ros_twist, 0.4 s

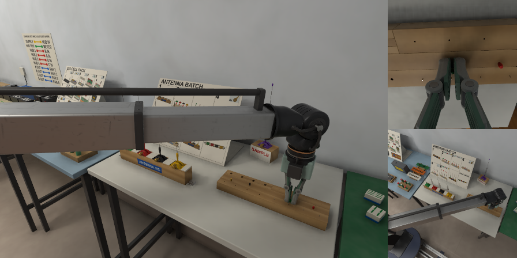R 740 679 43, 0 0 -100, 100 0 0, 4. Base. Camera 796 122 476, -51 76 -41, 83 55 -2

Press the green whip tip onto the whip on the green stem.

twist: {linear: {x: -0.016, y: 0.008, z: 0.090}, angular: {x: 0.00, y: 0.00, z: 0.02}}
gripper: {position: 0.000}
cmd_vel: {linear: {x: 0.000, y: 0.000}, angular: {z: 0.000}}
